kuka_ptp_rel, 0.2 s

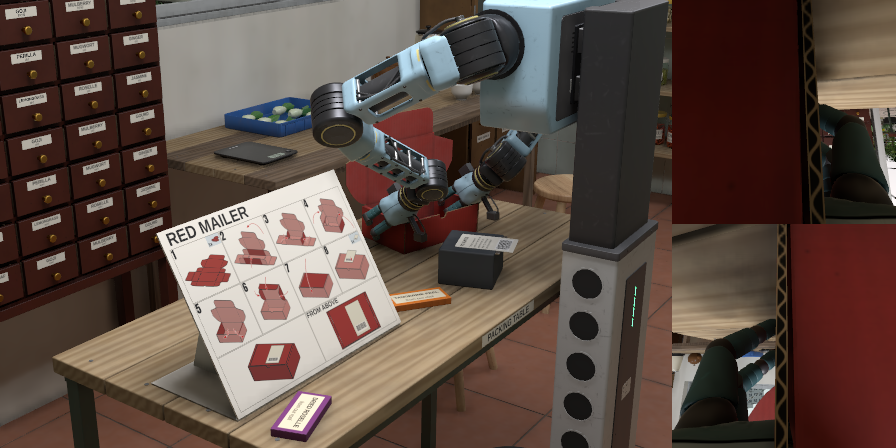R joints 38 50 -108 122 -20 -86 27, 349 -196 36, 72 -18 -67, 24 97 0, 5, tips 18 -11 129, 19 11 128, -19 10 128, -19 -11 129. L joints 66 18 -127 106 -3 -72 26, 411 8 36, 72 -20 -66, 26 96 0, 6, tips 18 12 128, 19 -10 127, -19 -9 128, -19 12 128. Torso joints 774. Base. Camera -692 1664 739, 56 -76 -33, -81 -59 -1

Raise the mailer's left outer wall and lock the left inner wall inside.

R: PTP_REL {A1 0.08, A2 -0.28, A3 -0.35, A4 0.04, A5 -0.50, A6 0.57, A7 -0.85}
R: GRIP(0.0)
L: PTP_REL {A1 -0.98, A2 0.63, A3 0.03, A4 1.19, A5 -0.56, A6 -2.21, A7 0.84}
L: GRIP(0.2)
